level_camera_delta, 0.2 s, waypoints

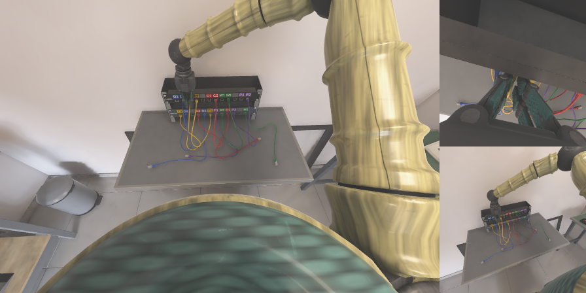R -151 492 629, -2 100 2, 100 2 4, 11. Base. Head -3 54. Camera 674, 0 81 59, 100 0 0

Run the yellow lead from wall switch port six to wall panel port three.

R500500499500500500489 B500500500
